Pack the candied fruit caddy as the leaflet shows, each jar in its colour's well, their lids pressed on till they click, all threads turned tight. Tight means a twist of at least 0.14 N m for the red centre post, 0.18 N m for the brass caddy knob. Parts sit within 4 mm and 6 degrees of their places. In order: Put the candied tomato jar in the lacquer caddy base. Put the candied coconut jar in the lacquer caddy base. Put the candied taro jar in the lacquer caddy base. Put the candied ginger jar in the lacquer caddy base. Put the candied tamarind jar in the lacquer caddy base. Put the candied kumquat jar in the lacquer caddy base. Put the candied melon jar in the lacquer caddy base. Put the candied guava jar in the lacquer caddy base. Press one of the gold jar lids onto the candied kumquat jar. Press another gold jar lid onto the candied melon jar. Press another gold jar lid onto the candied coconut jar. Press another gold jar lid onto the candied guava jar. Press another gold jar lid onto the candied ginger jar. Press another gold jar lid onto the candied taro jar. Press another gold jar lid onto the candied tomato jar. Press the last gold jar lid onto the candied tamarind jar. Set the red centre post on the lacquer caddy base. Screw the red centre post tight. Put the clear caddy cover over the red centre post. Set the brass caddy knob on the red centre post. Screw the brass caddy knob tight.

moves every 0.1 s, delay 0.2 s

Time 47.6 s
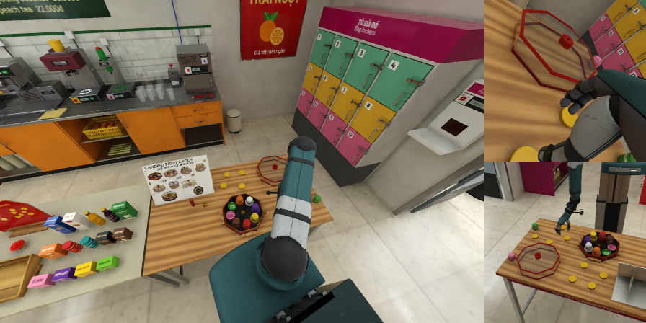C548 R565738391499600500534500594062t516508624i522586626m504586626e555598351 E475548

R556500500500510499500
R556500499500510500500
R556499499500510500500
R555499500500509500500
R555500500500508499500
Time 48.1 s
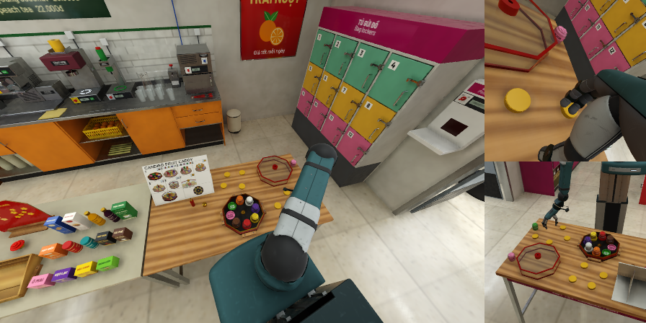C548 R594738391500600500552500586062t516508624i522586626m504586626e571600345 E475548

R555501500500508499500
R553503499500508499500
R549505499501507499500
R535510499500505499500
R520513499500503500500
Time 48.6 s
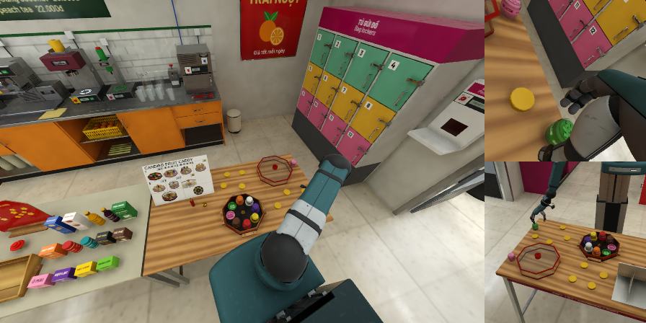C548 R623738392500600500565501576062t516508624i522586626m504586626e582607338 E475548

R509509499
hold
hold
hold
R501508501t499506500i499496500m501495500
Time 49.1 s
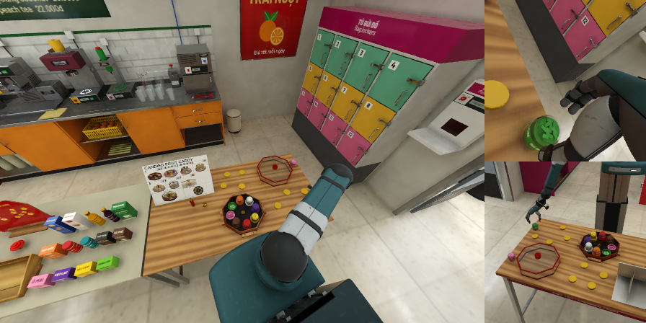C548 R633743392499600500568501573062t516508624i522586626m504586626e585614335 E475548

R501516502
R501517501t500506500i500496500m500495500
R500514500t500504500i500496500m500495500
R500510499t500504500i500495500m500495500
R500505500t500504500i500495500m500495500
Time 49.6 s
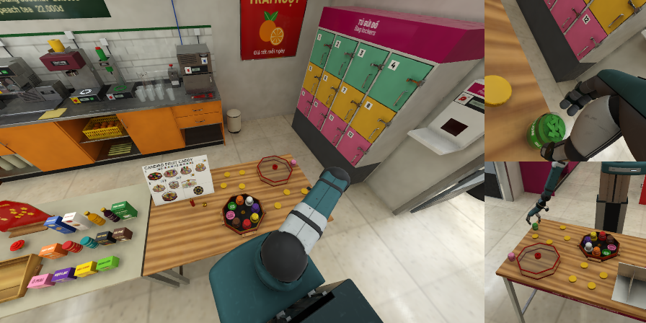C548 R633748392500600500568500573053t515514624i521582626m504581626e585620335 E475548

R500502500t500504500i500495500m500495500
Rt500499500i500494500m500495500
Rt500502499i500497499m500499499
Rt501511499i500494499m500498499
Rt502520497i500491498m500496499
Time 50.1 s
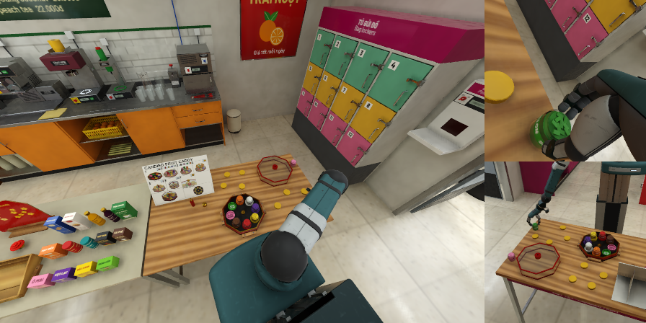C548 R634750392500600500568500573043t515515625i521575626m504573626e585623335 E475548

Rt502521496i500488498m500494499
R500499500t501521495i499486497m500492498
R500496500t501520496
R500488500
R500479500
R500465500
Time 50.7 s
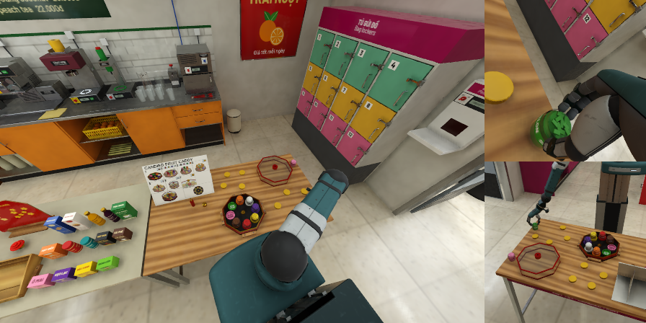C548 R634749392500600500568500573040t515519624i521575625m504573625e585622335 E475548

R497455500
R485459499500498500500
R470470498500496500500
R457484496500494500500
R449494496500493500500
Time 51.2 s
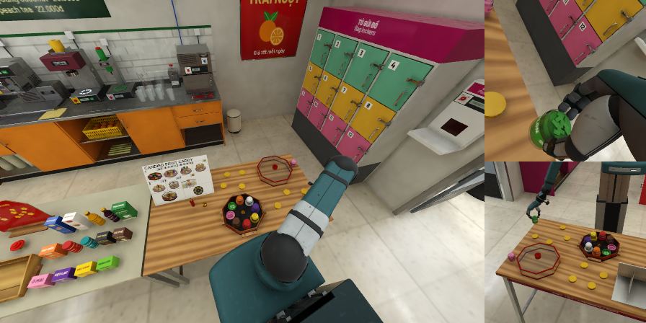C548 R629731392500600500567500574040t515518624i521575625m504573625e584604335 E475548

R445500496499492501500
R444500497499492501500
R444500496500491501500
R444500496500491500500
R444500497500491500500
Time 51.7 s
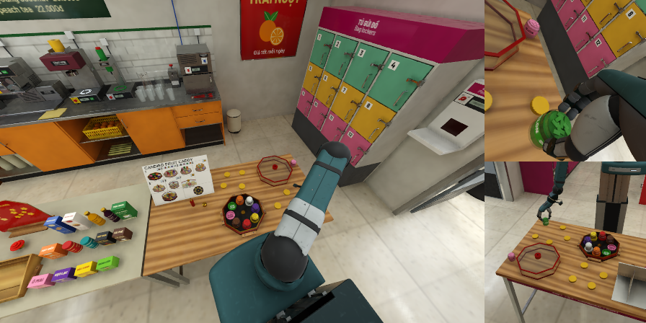C548 R602728389500600500556500583040t515518624i521575625m504573625e575593340 E475548

R444500497500490501500
R444500496499490501500
R444500496500489500500
R444500497500488500500
R443500497500488501500
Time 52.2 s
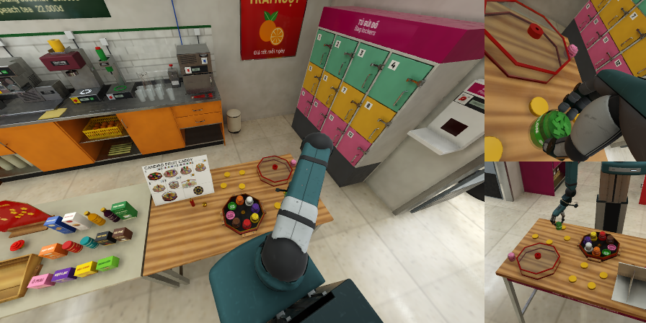C548 R574728386500600500540500591040t515518624i521575625m504573625e562589346 E475548

R443500496500488501500
R443500496500487501500
R443500496500487500500
R443500496500486500500
R443500496500486500500
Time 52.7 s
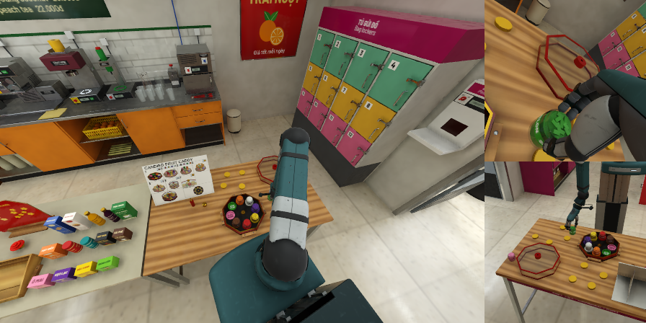C548 R545728384500600500519500598040t515518624i521575625m504573625e545588352 E475548

R443500496500486501500
R442500495500486501500
R442500495500486501500
R443500495500486500500
R443500495499486500500
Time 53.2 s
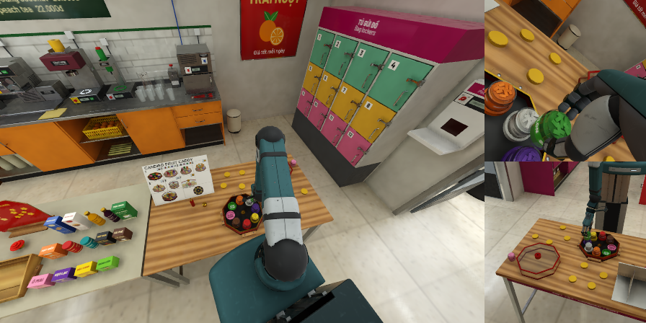C548 R516728381500600501493499600040t515518624i521575625m504573625e524588354 E475548

R443500495499486500500
R445502496500487501500
R457514496500490501500
R471526497500493501500
R486529498
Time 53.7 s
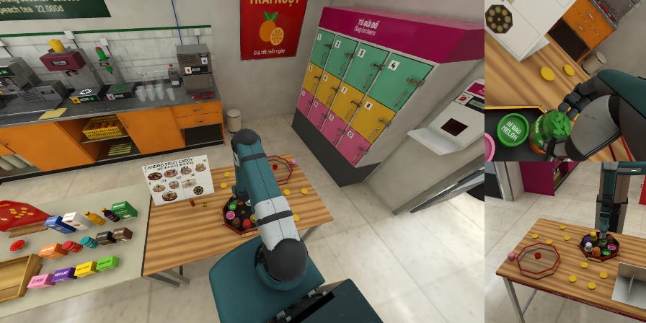C548 R488729379500600500468500595040t515518624i521575625m504573625e503588350 E475548

R495524499
R499513500
R499504500
hold
Rt500521495
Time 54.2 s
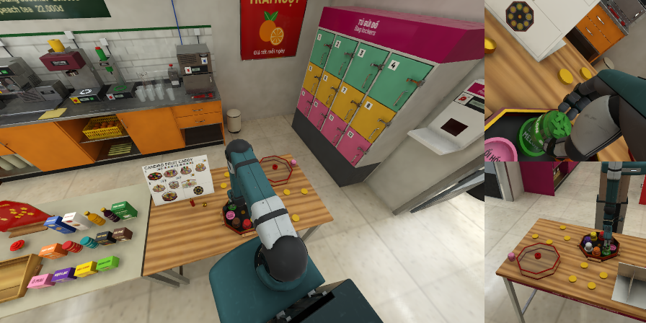C548 R482741379500600500464500593040t515518624i521575625m504573625e497600351 E475548

R501501499
R500505499
R500509499
R500512499
R500512500
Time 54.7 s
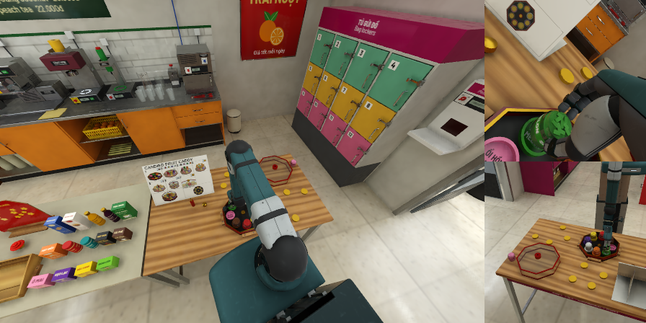C548 R482742378500600500464500593040t514519624i521575625m504573625e497601351 E475548

R500510499
R500506500
R500503500
hold
hold
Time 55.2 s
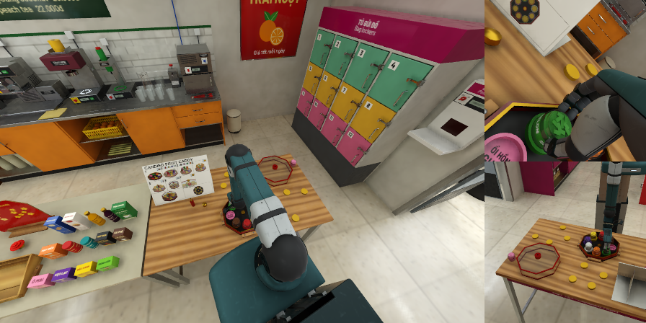C548 R482747378500600500464500593040t514519624i521575625m504573625e497606352 E475548

Rt501510498i500493499m500496499
R500500500t500499500i500499500m500499500
R500499500t500498500i500502500m500502500
R500497500t500497500i500505500m500505500
R501490500t500491500i500511500m500512500
R500479500t501492500i500509500
R499465501i500505500
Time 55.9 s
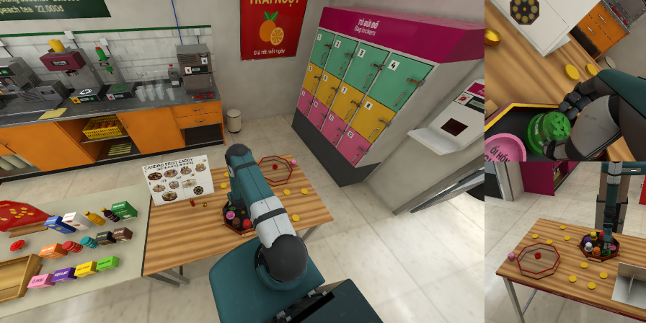C548 R482746378500600500464500593048t514515624i521578625m504577625e497606352 E475548

R498454501500499500500
R496448502
R494446503500499500500
R490447506500498500500
R485449508500497500500
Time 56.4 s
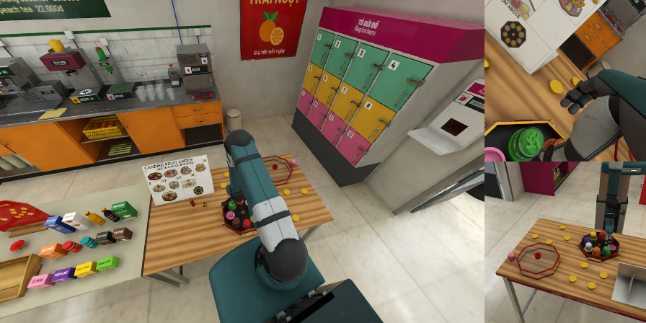C548 R481725379500600500463500593063t515508624i521585625m504586625e498587348 E475548

R476455513499496500500
R468463518499495500500
R460476522500494500500
R454488525500493500500
R452496527500494500500
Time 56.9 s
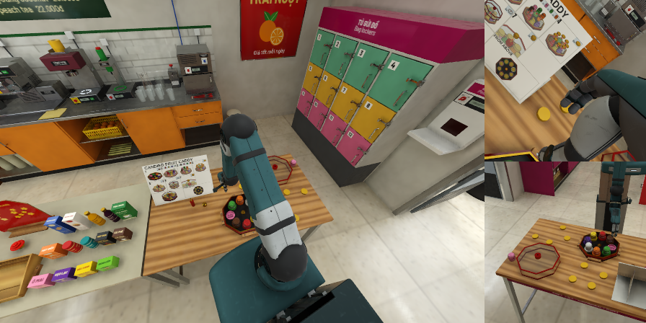C548 R469701386500600500457500590063t515508624i521585625m504586625e498566337 E475548

R451500526500494500500
R451500526500494500500
R452500526500495500500
R453502525501496501500
R455504523501496501500
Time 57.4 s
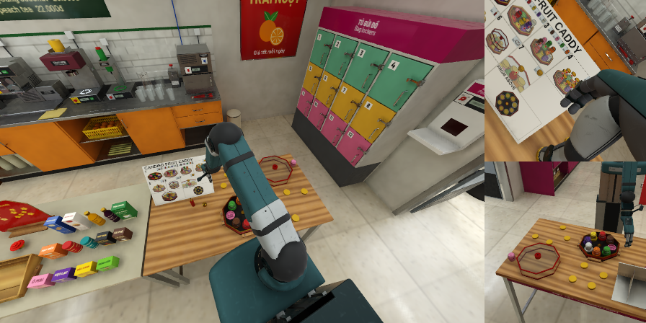C548 R444699399501600499447501585063t515508624i521585625m504586625e489572336 E475548

R466507518501497501500
R478509512501498501500
R490507506
hold
hold
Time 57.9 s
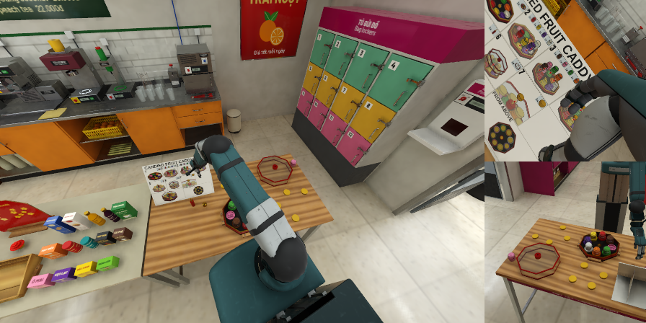C548 R426703409500600500442500582063t515508624i521585625m504586625e481585338 E475548

R500500499500500500500
hold
hold
B500500499
B498500493
B494500481
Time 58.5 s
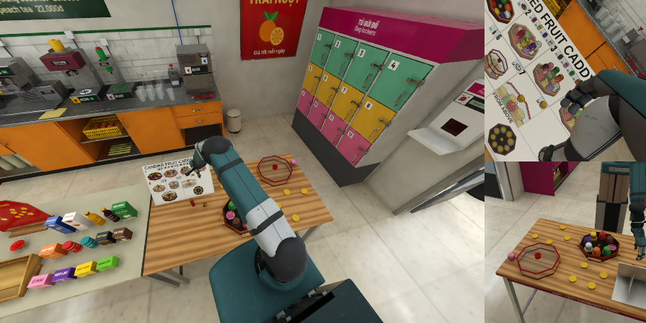C548 R426703409500600500442500582063t515508624i521585625m504586625e481586338 E475548

R501499500 B489500467
R502499500 B484501454
R502499500 B480501443
B478501435
R501500500 B476502428
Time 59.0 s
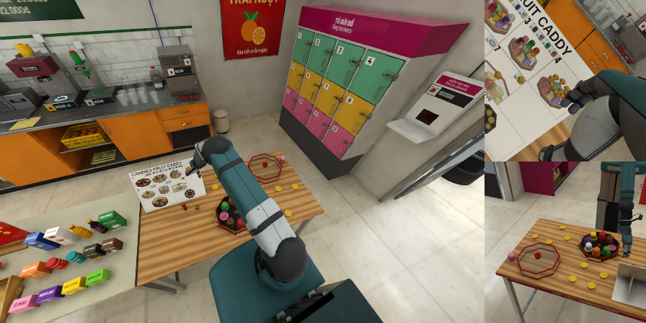C548 R426703409500600500442500582063t515508624i521585625m504586625e479586338 E475548

B475502424
R501500501 B474502424
B474502426
B476502430
B478501436
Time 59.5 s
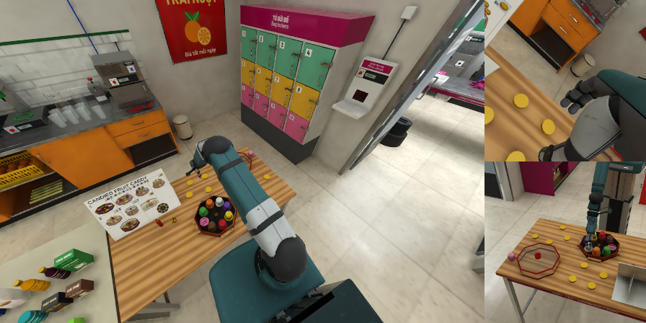C548 R426703409500600500442500582063t515508624i521585625m504586625e478586338 E475548

B482501446
R499500500 B485501456
B489501468
R499500500 B494500482
R499500499 B501500493
